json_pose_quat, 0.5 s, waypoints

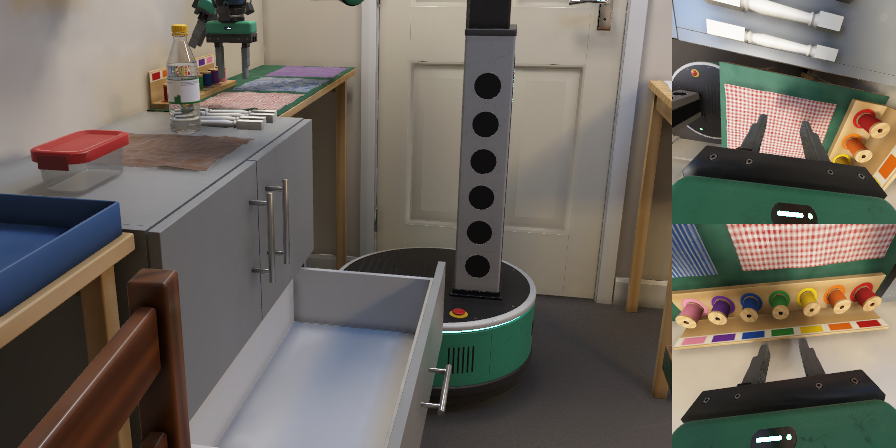R 630 124 940, 47 5 -88, -11 99 0, 43. L 470 290 885, 0 1 -100, 100 1 0, 49. Base. Camera -172 2040 1127, 21 -92 -32, -98 -22 0
{"right": {"position": [0.630, 0.124, 0.940], "rotation": [0.241, -0.052, 0.969, 0.015], "gripper": 0.043}, "left": {"position": [0.470, 0.290, 0.885], "rotation": [0.003, -0.702, -0.712, -0.001], "gripper": 0.049}, "base": [0.000, 0.000, 0.000]}

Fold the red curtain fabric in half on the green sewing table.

{"right": {"position": [0.600, 0.115, 0.930], "rotation": [0.205, 0.100, 0.974, 0.012]}, "left": {"position": [0.470, 0.291, 0.885]}}
